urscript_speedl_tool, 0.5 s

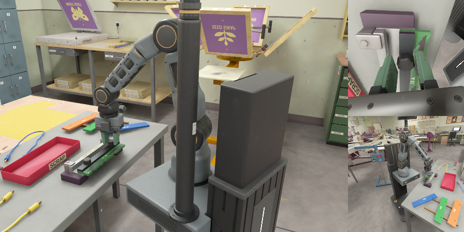R -239 511 1021, 1 100 0, 99 -1 -17, 33. Base. Camera 586, 0 37 93, 100 -1 0

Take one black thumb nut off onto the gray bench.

speedl(in_tool([0.001, 0.000, 0.000, -0.01, 0.00, 2.23]), a=5)
rq_move(166)
set_base([0.000, 0.000, 0.000])
